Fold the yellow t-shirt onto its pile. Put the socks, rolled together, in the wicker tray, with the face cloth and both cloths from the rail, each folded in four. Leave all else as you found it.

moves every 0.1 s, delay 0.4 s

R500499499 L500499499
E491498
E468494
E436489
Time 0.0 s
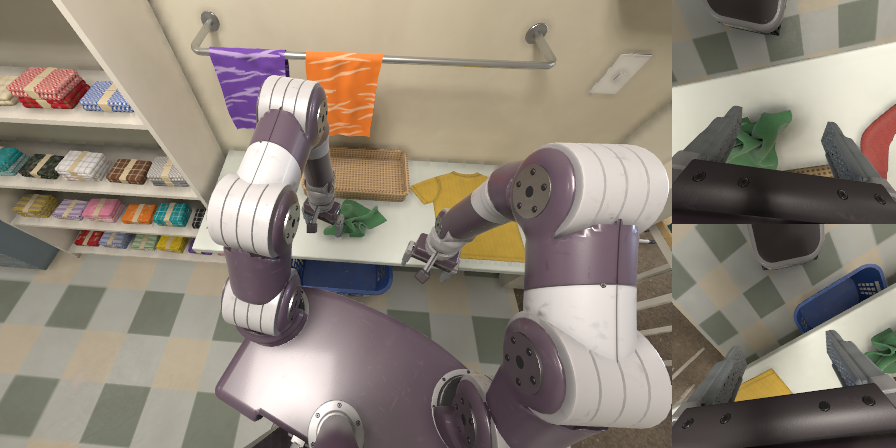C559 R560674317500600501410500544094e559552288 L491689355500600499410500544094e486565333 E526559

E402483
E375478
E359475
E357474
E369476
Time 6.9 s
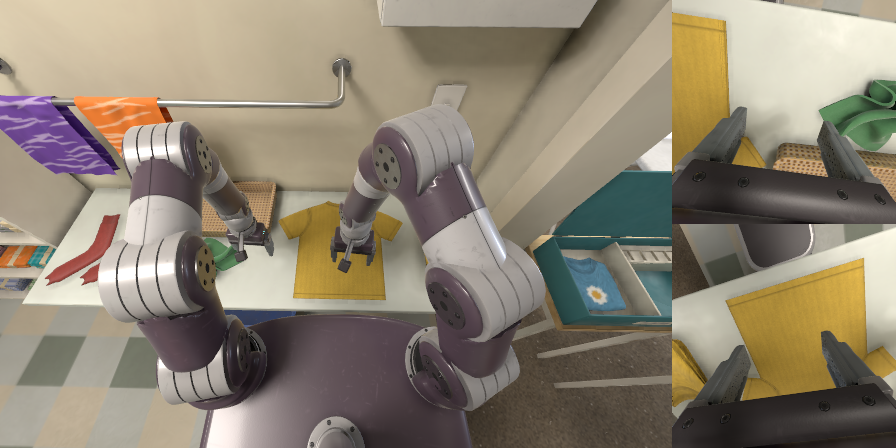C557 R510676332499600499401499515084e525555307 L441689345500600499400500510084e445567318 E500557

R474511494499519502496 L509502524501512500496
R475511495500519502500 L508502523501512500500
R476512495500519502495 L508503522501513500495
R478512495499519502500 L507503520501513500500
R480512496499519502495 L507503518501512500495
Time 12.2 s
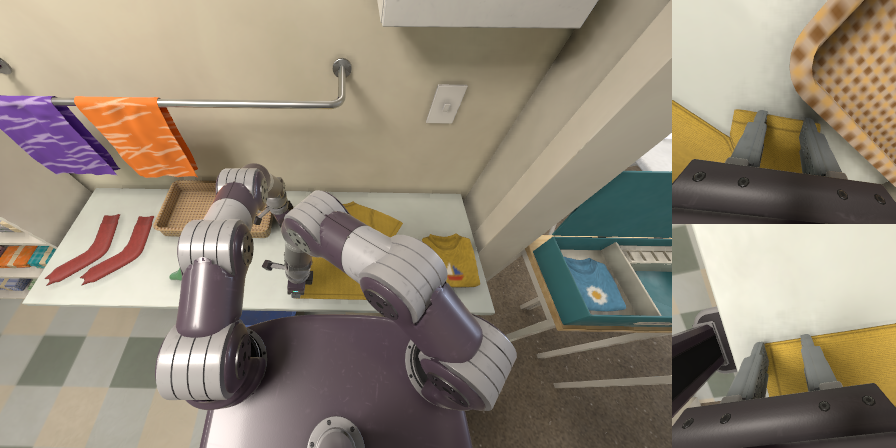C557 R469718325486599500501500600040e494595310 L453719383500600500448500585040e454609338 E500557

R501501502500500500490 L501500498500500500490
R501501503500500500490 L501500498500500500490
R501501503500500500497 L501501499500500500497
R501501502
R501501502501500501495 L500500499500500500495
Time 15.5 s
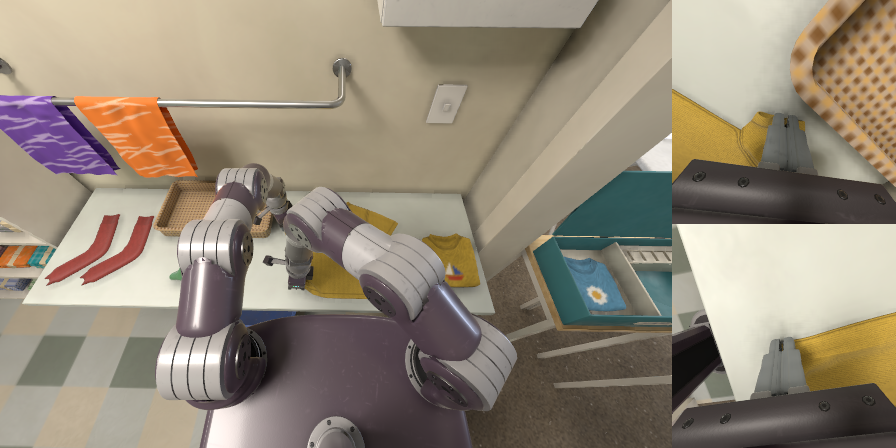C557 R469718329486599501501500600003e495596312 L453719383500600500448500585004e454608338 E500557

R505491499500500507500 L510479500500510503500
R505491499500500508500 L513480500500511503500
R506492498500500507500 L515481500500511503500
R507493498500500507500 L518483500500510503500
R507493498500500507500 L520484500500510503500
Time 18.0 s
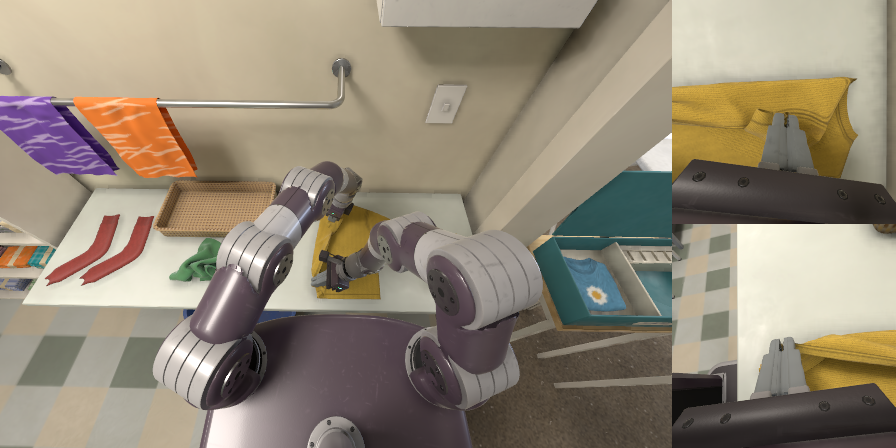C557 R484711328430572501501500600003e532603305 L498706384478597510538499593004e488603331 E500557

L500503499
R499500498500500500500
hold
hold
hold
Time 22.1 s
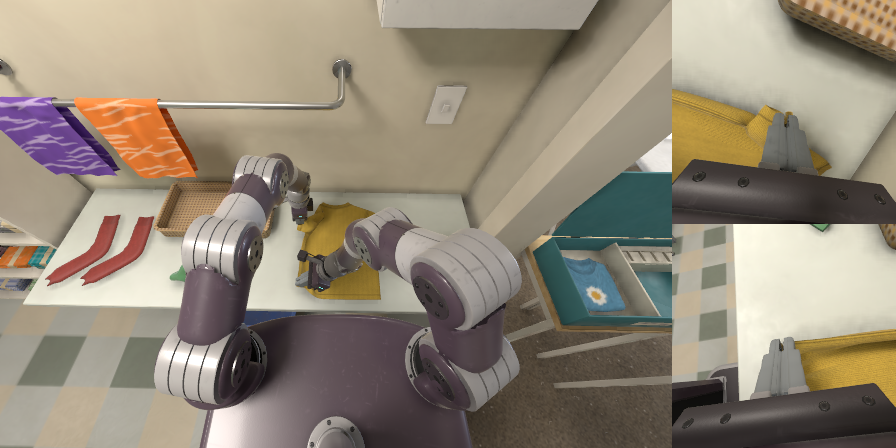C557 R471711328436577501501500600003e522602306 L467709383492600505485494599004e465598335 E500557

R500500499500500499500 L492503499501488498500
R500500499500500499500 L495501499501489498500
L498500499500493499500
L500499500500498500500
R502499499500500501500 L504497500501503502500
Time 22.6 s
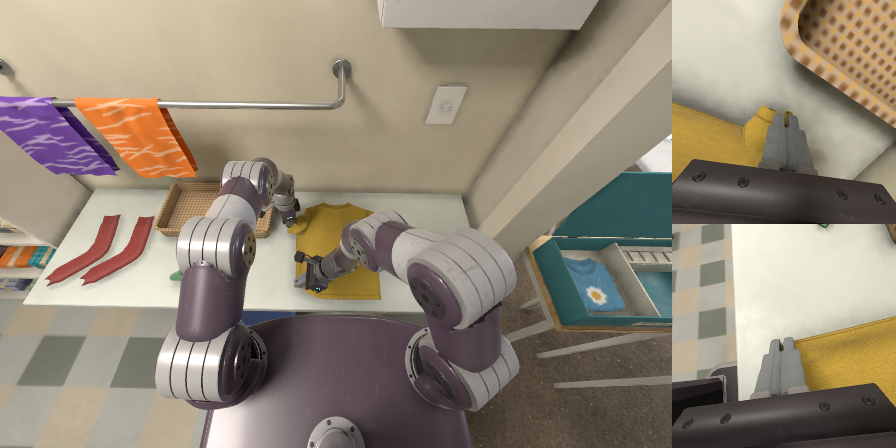C557 R470712327437578501501500600003e521602305 L457713383495600503464495593004e458603336 E500557

R503498499500500503500 L509495499501506504500
R505497498500500504500 L516493499501508505500
R506497497500500505500 L522491499501508506500
R508497498500500505500 L526490499501508506500
R509497498500500504500 L528490499501508505500
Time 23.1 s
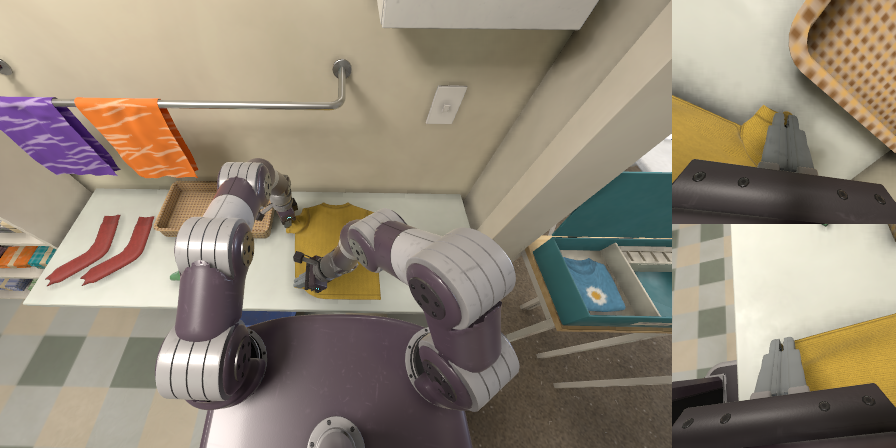C557 R470712327438578501501500600003e521602305 L456714384496600504456494590004e458603336 E500557

R509498498500500504500 L527492499501508505500
R507499498500500504500 L525494498501508505500
R507499498500500504500 L522497499500507505500
R506499498500500504500 L519499499500507505500
R506500499500500503500 L518501499500507505500
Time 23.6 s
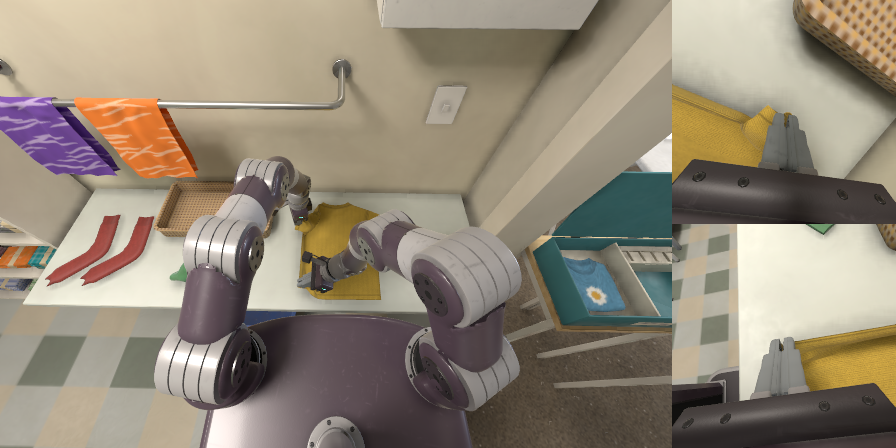C557 R473711327432573501501500600003e524603306 L467710384487599507471489595004e468600335 E500557

R506501500500500503500 L518501499500508505500
R506502500500500503500 L517503499500508505500
R506502499500500504500e503505512 L516504499500507506500
R506503499500501503500 L516505499500507506500
R506504499500501503500 L516506499500507505500
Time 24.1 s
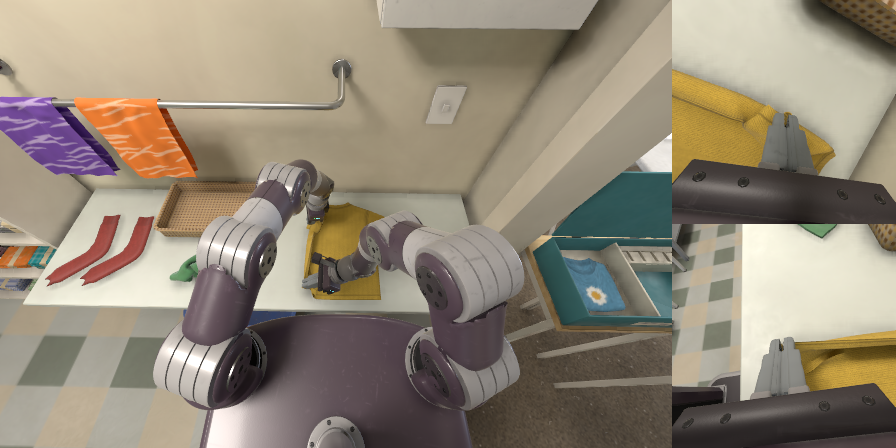C557 R477711327427568501501500600003e528605307 L478709384478597510485487598004e477601333 E500557

R505504498500500503500 L515507499500508505500
R505504498500500503500 L514508500500507505500
R503502499500500502500 L508505500501504503500
L502501499501502501500
L500499499
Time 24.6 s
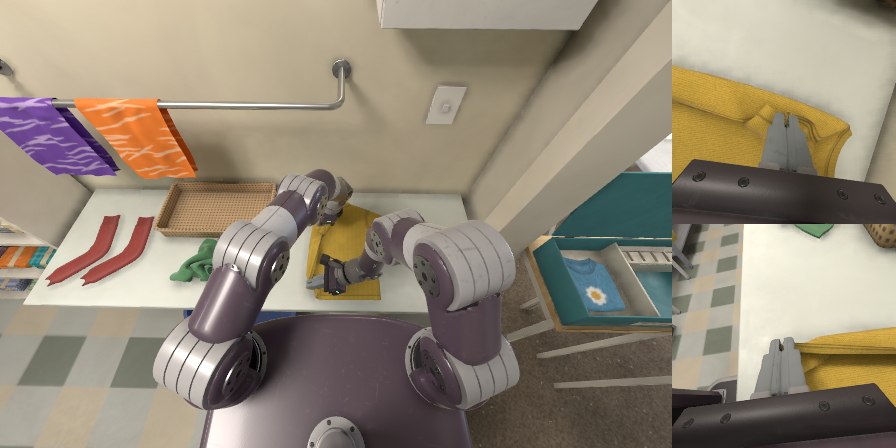C557 R480713327423564501502500600003e531609310 L487712383470595512500487599004e485608331 E500557

hold
R500500499500500500512 L500499499500500500511
R500500497
R501499495500500500514 L501499499500500500520
R501498494 L502499499
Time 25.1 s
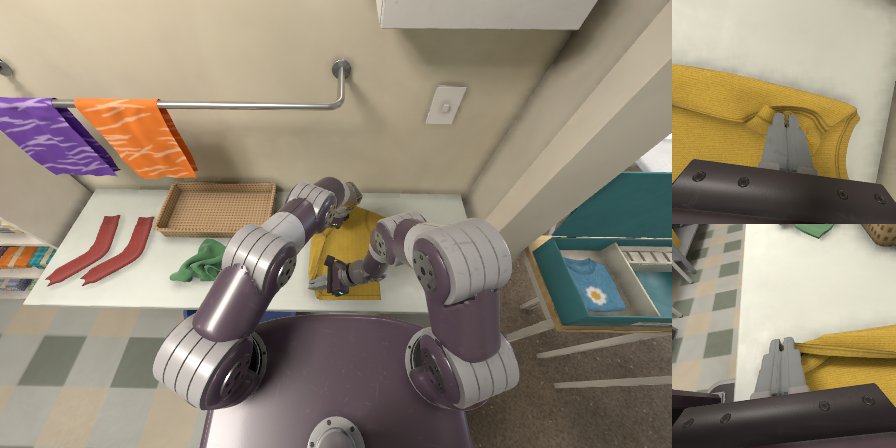C557 R481714327421561501501500600003e532611311 L491714384466593515507487599004e488612330 E500557

R502498495500500500515 L503498499500500500514
R502499495 L503498499
R503498496 L504498499
R505497498 L507497499
R507495499 L510495499
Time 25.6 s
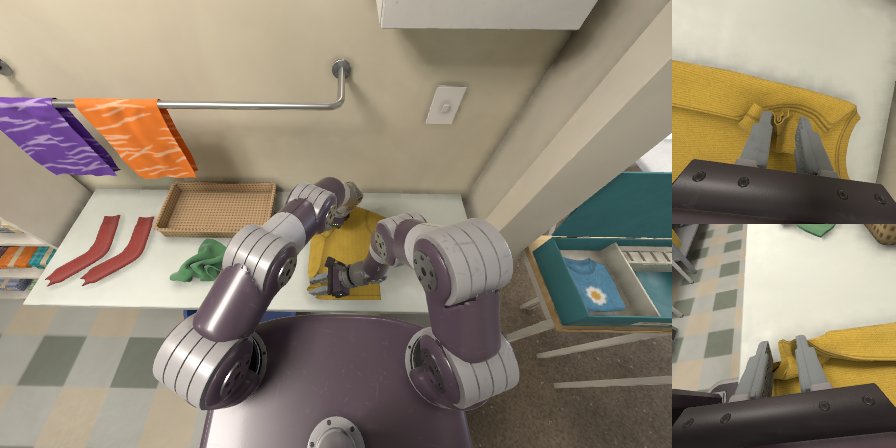C557 R482714325421561501501500600029e532611311 L491714384466593514507487599030e489613330 E500557

R509493499 L512492499
R510491499 L512491499
R512490499 L510490498
R514490499500500499500 L508489498
R516491500500500494500 L504489497499500497500
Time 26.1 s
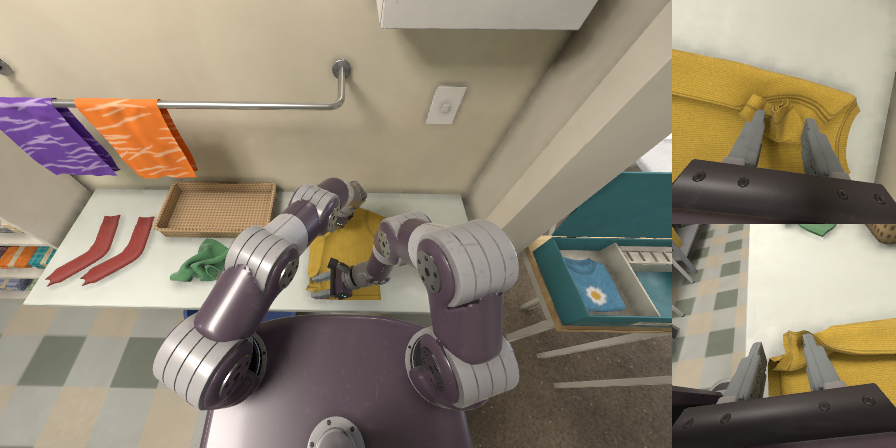C557 R484713324421561501501500600044e534609311 L495713384466593514507487599044e491613329 E500557

R519491501500500488500 L501488494499499494500
R523490503500500485500 L497487490499499493500
R526489505500499484500 L495486486498499493500
R528488507500499484500 L493485482498499493500
R531487509500500484500 L491484479498499492500
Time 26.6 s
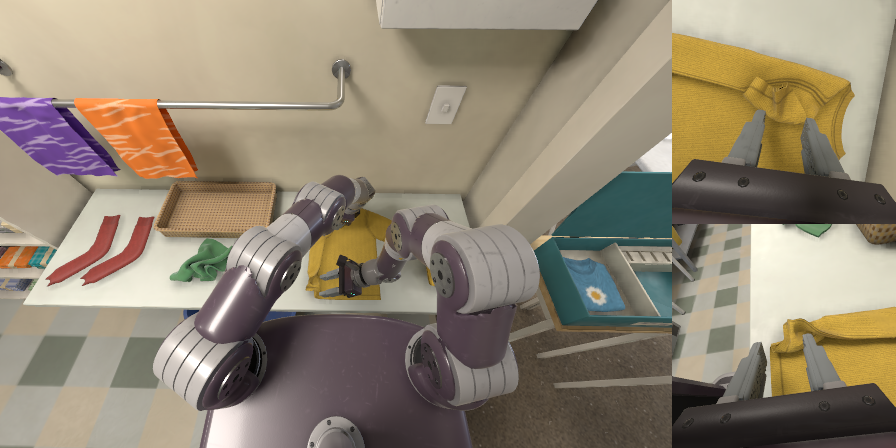C557 R491708324423564501502500600044e539603310 L499708383467594514507488599044e492610328 E500557

R534486511500500484500 L488483475498500492500
R537485512500500484500 L486482473498500493500
R539484513499500484500 L483481470498499493500
R538484513499500485500 L481481471498499494500
R524489508500500490500 L487488481498499496500
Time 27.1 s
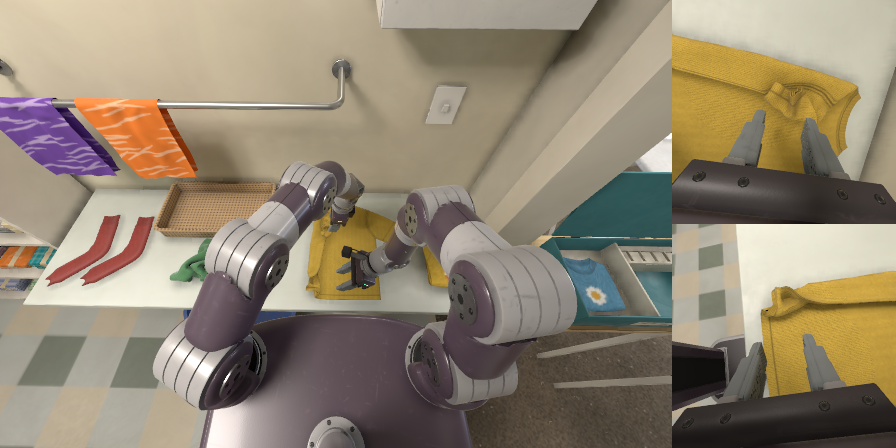C557 R506702328443582501502500600044e542587309 L497701376480597511504489599044e488594327 E500557

L495495492
hold
R500500500
L499500500500499500495
L497500506500492499500
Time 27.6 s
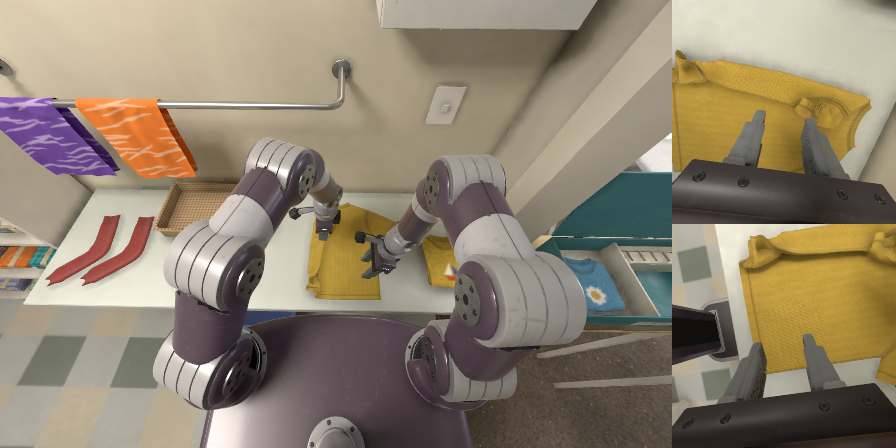C557 R524694334464593501502500600044e546574312 L490692363491599509502491600044e480577322 E500557

L496500512499485498495
L495501515499481497500
L495502514499481497495
L495503513499481497500
L495504513499481497495
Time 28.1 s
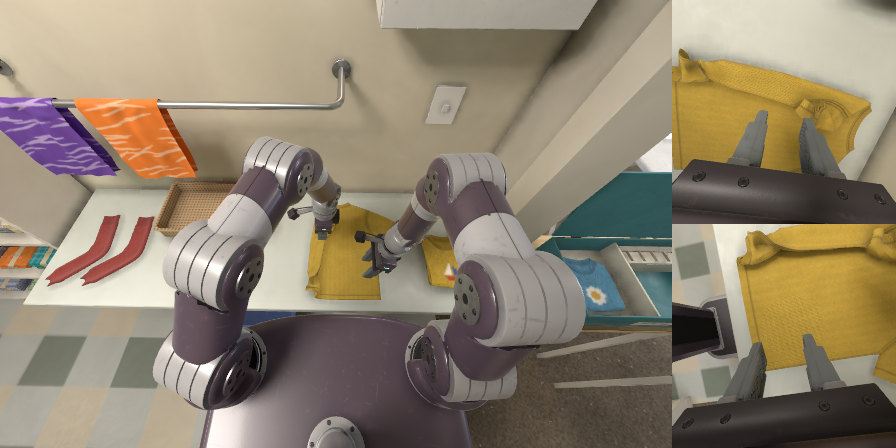C557 R525695334465594501502500600044e546574312 L489692364492599508497492600039e479578322 E500557

L496505512499481497500
L496505511499480497495
L497506511499480497500
L497506510499481497494
L497507509499481497500
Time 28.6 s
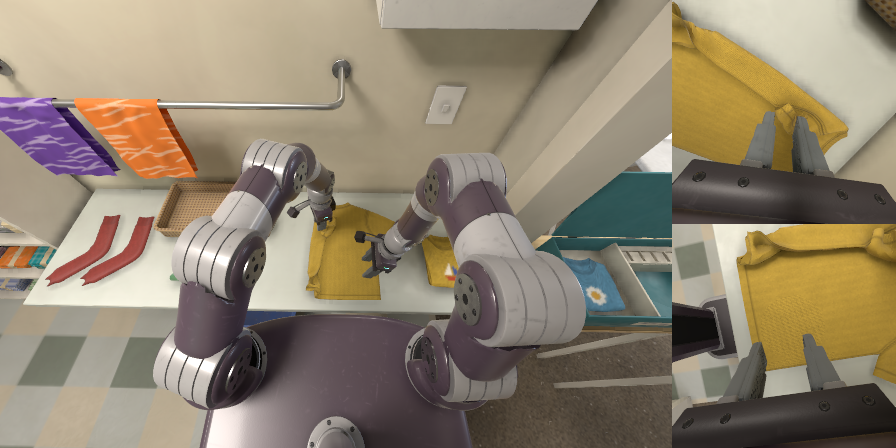C557 R525695334465594501502500600044e546574312 L487694371495600503462495592024e476583327 E500557

L497508508499481497496
L497508508499481497500
L497508507499481497500
L497510506500483498500
L498512506500485499500
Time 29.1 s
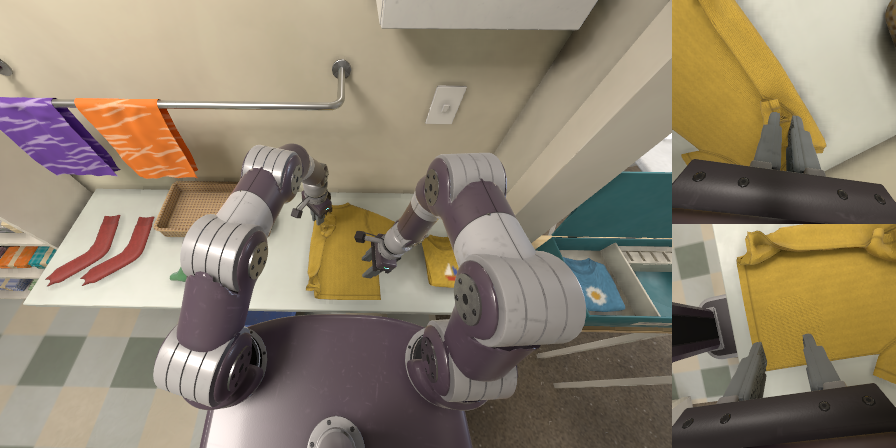C557 R525695334465594501502500600044e546574312 L485698377499600499432500573013e473590331 E500557

L498515505500486499500
L498517505500486499493
L498519504500486499500
L498519503500487499500
L499512501501492499500
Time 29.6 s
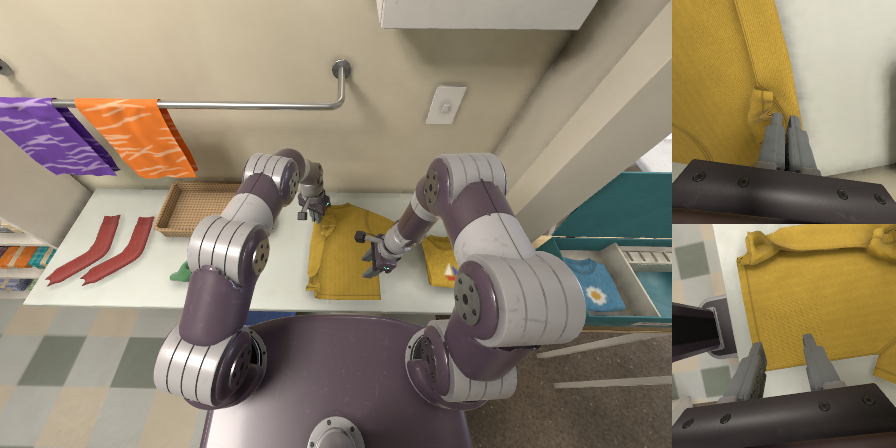C557 R525695334465594501502500600044e546574312 L484704382503600498412504547007e471597334 E500557

hold
hold
hold
hold
hold
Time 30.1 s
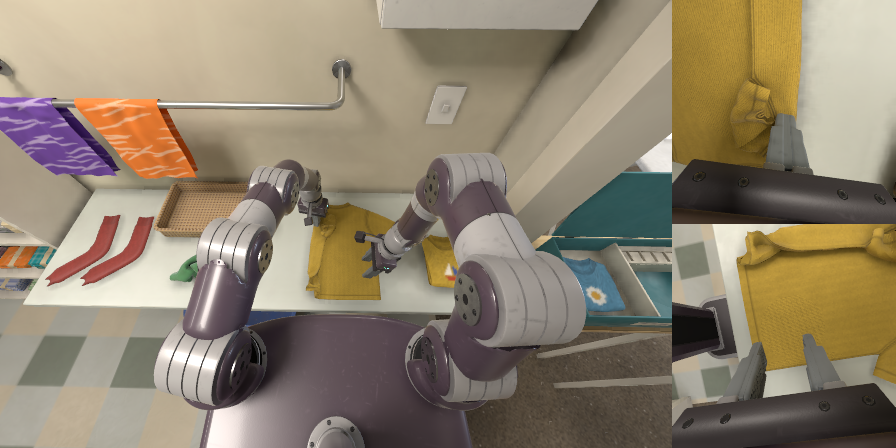C557 R525695334465594501502500600044e546574311 L483713384505600498404506526000e470606336 E500557

L500504499
L500508499
L500510498
L500510498
L500510498
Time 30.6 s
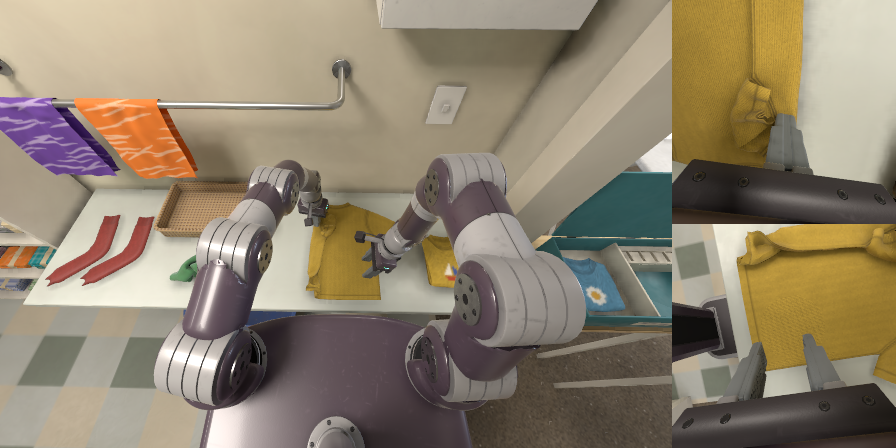C557 R525695334465594501502500600044e546574312 L483713384505600499404506526000e470606336 E500557

L501509498500500500512
L503505498
L505501498500500500514
L506500497
L506501496500500500512
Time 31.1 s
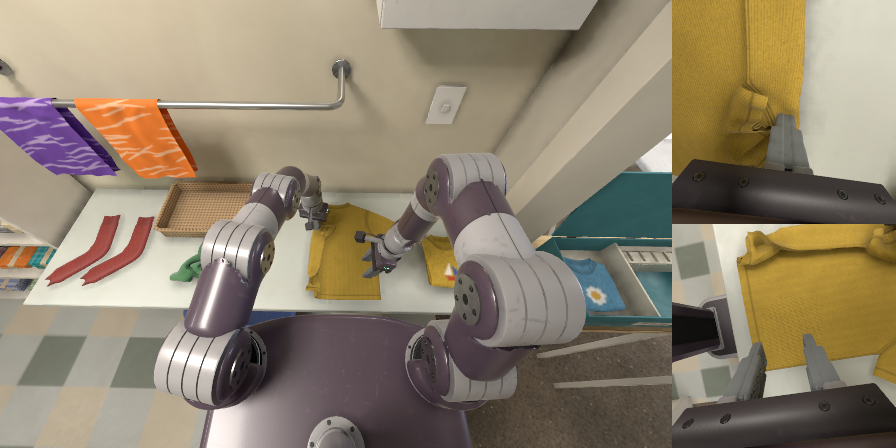C557 R525695334465594501502500600044e546574312 L483719383505600498404506526000e470611336 E500557

L506500496
L506500496500500500511
L507500496
L507500497500500500512
L507500497
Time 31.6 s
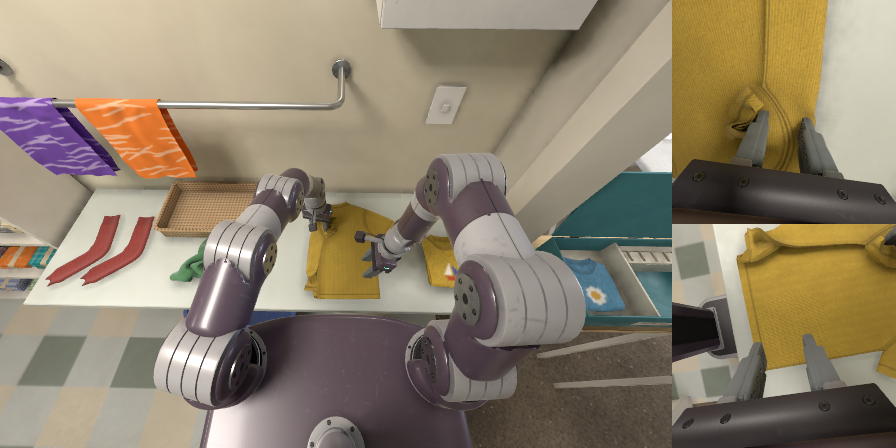C557 R525695334465594501502500600044e546574312 L486719383505600499404505526036e472612336 E500557

L506500497500500500512
L506500496
L506500496500500499511
L507500496
L507500496499500499512
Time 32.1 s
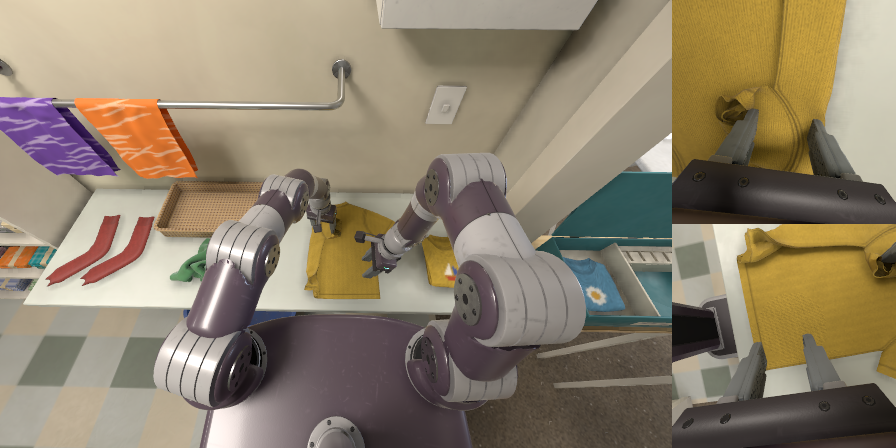C557 R525695334465594501502500600044e546574312 L490719382505600499403505526070e474612335 E500557

L507500497
L506500497
hold
hold
hold
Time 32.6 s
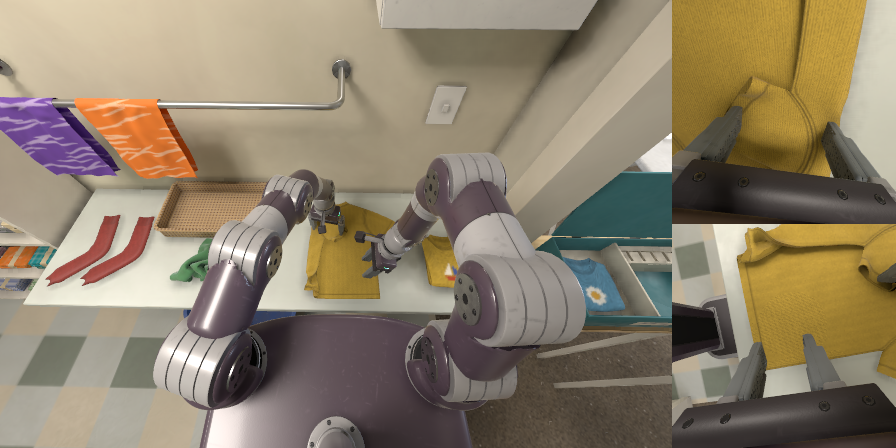C557 R525695334465594501502500600044e546574312 L493719381505600499404505526094e477612335 E500557

hold
R505499504501493498500 L503493497500500500497
R510499509503486497500 L506485497500500500494
R513500511504484497500 L505482497
R513500511504484497497 L502484495500500500486
R513500511503484496500 L498486490500503500500
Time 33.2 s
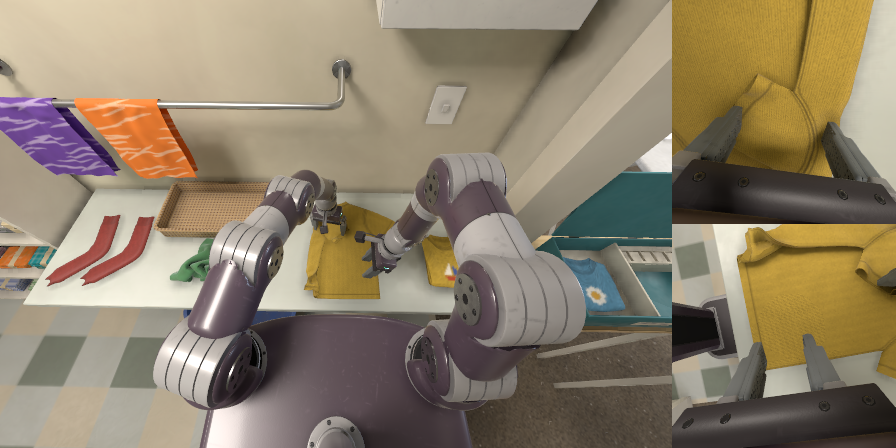C557 R525695334465594501501500600044e546574312 L495719381505600499404505526093e477612335 E500557

R512499511503484496500 L494488485500507500484
R512499511504484497500 L490489478499509500500
R512499512504484497500 L486490471499509500484
R512500511504484496500 L482491465500509500500
R513500512504484496500 L481492461500509500484
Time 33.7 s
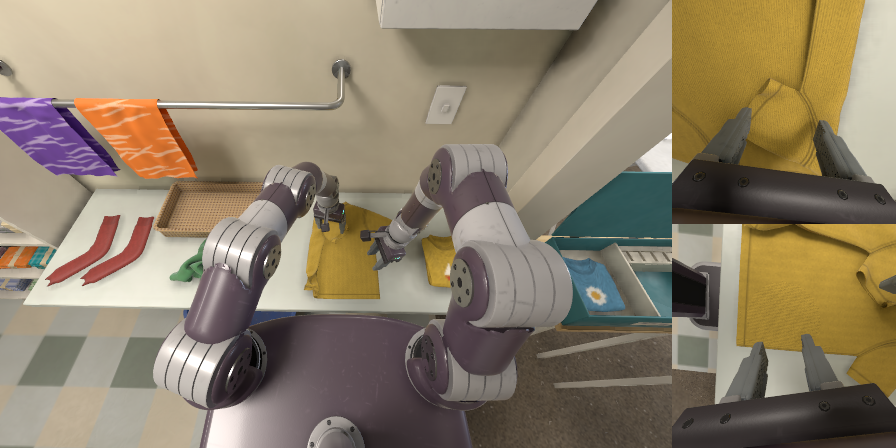C557 R532695340471596497471495596041e548574316 L496711377505600499404505529060e478603333 E500557

R513499512504484497497 L480493460499509500500
R513499512504484497500 L481494461499509500484
R512500512504484496500 L483496464499509501500
R512500512504484496500 L486498468499508501500
R512499512504485496500 L489500474499507500500
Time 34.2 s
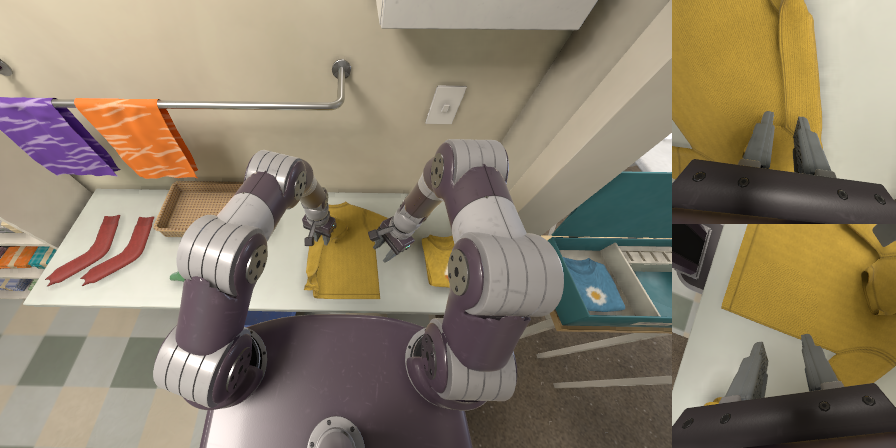C557 R539695347478597496444491582040e550575320 L488706361505600499411505545026e475590328 E500557

R513499512504484497500 L491503478500506500497
R513499512503484497500 L492506480500506500500
R513499512504484497497 L493509482500506500495
R512499513504484496500 L495512484499505500500
R511500511504486496500 L496513486499505501500
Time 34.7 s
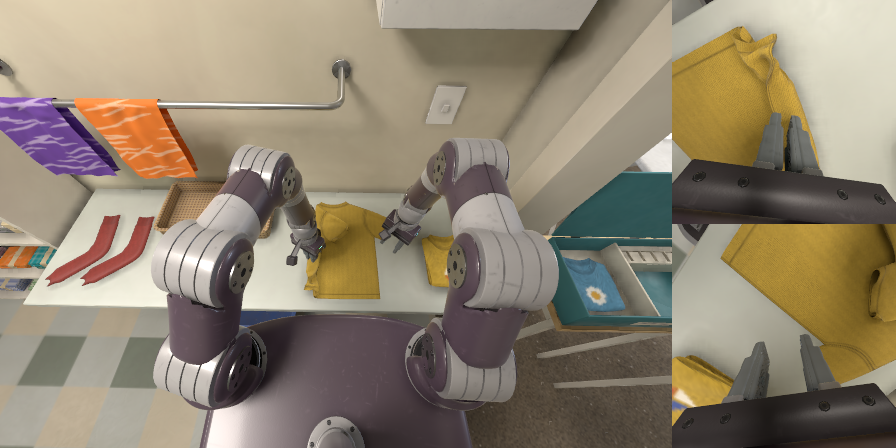C557 R545695354485599497422490561038e552576322 L481705345505600497418505557004e472582323 E500557

R507500507502491498500 L497508491
hold
hold
hold
hold
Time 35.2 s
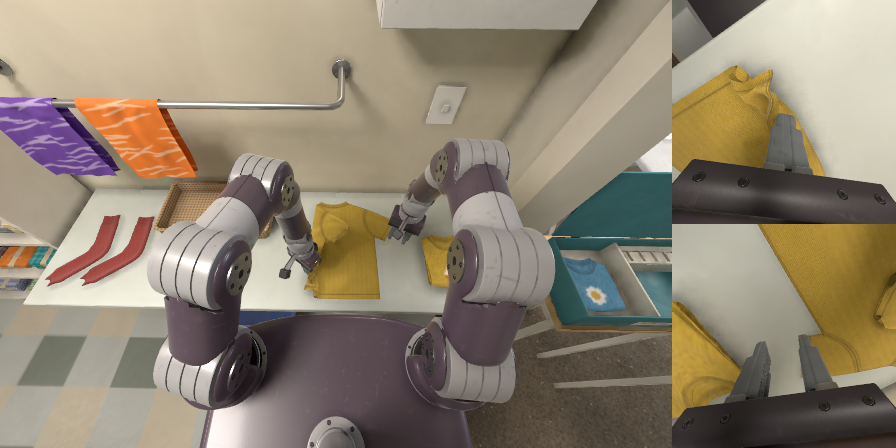C557 R552695361491600500407491537035e554578324 L478711336504600496424505565000e471585322 E500557

L500504499500503500500
L500508498500506500500
L499509497500507500500
L499509497501507499500
L499509498501507499500
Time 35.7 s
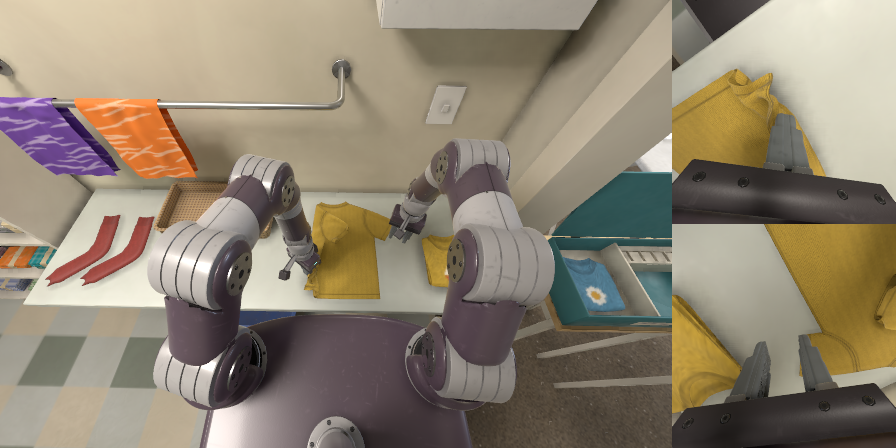C557 R552695361491600500407492535035e554578324 L478711336504600496424505565000e471586322 E500557

L499509498500507500500
L499509497500507500500
R500499499 L500508497500507500512
L502505496
L503502494500501500524
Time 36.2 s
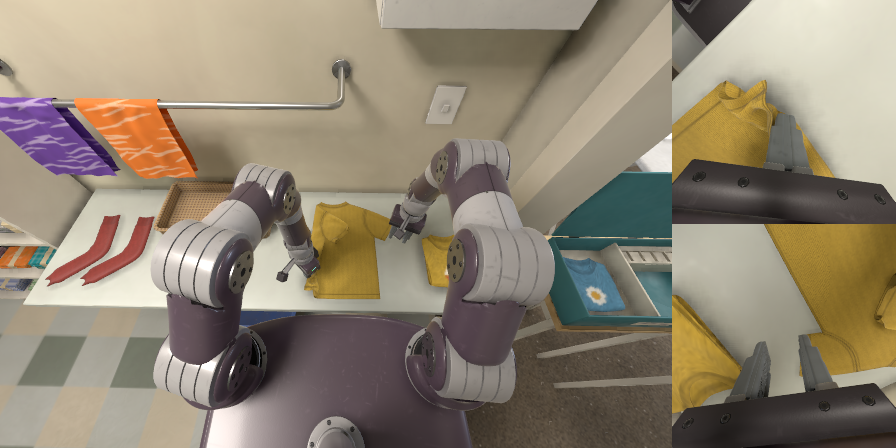C557 R552695361491600500407492535035e554578324 L478717335504600496434506575000e471591322 E500557

L504501493
L504500493500500500511
L504500493
L504500493500500500512
L504500492
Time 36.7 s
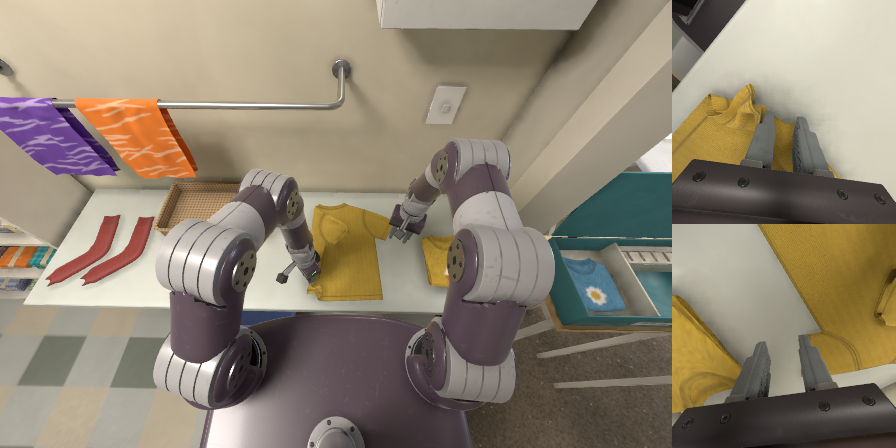C557 R552695361491600500407492535035e554578324 L478719334503600496439506579024e472594322 E500557

L504499493500500500512
L503500493
L503500493500500500512
L504499494
L504499494500500500512
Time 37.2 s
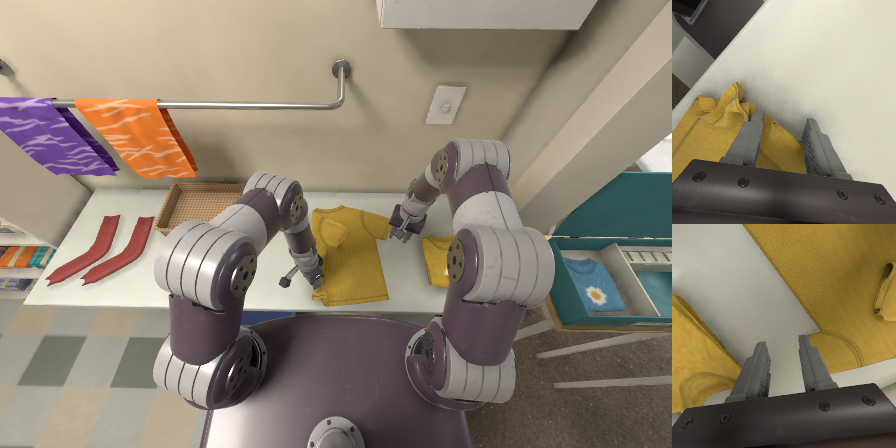C557 R552695361491600500407492535035e554578324 L481719331503600496440505579058e474593320 E500557

L504499493
L504499493500500500511
L504499494
L503499494
L502499496
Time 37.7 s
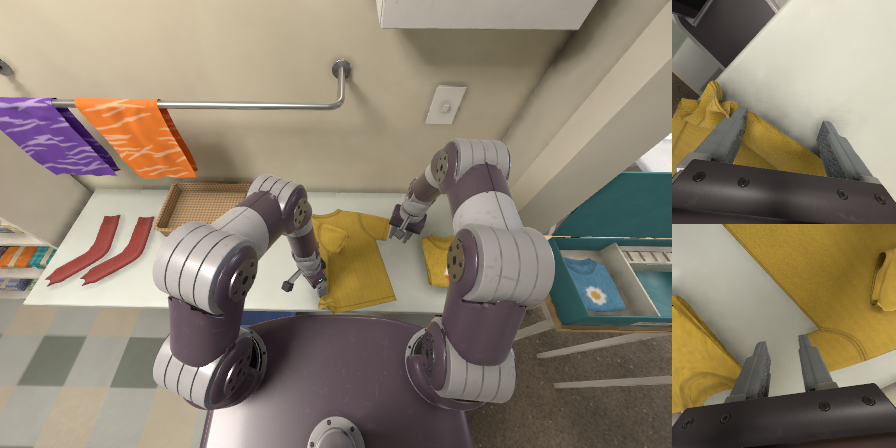C557 R552695361491600500407492535035e554578324 L483719328503600495440506580083e476593318 E500557

hold
hold
hold
R482499511502497499496
R466500522504495498492
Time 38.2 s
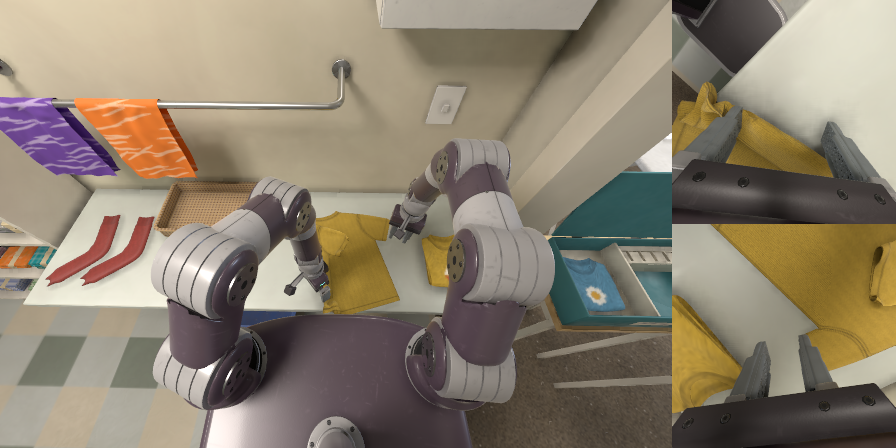C557 R552695361491600500407492535035e554578324 L485719325503600496440505580094e478593316 E500557

R459501526505494497500
R460502525505493497495
R462503524505493498500
R465504523506493498495
R468505521506494498500
R470505520505494498496
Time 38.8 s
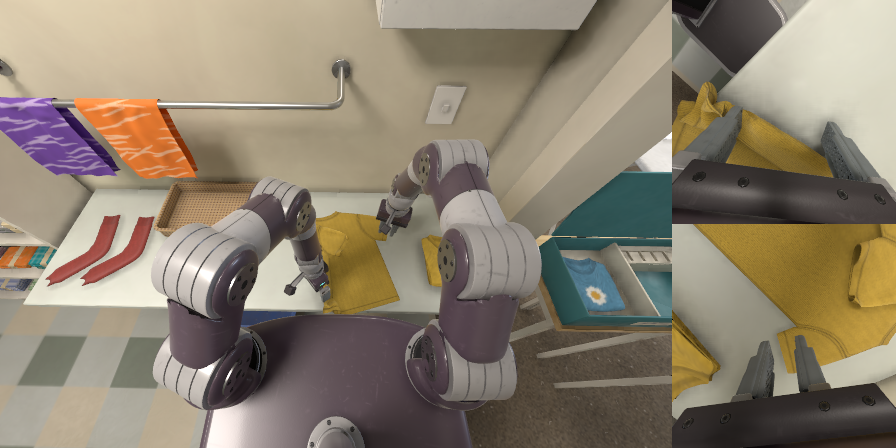C557 R541695369493600503405493529027e546581326 L485719325503600495440506580094e478593316 E500557

R472506518505493498500 L500500499
R474507517506493498496
R477507515506494498500
R480508513505494498500
R482508511505493498500
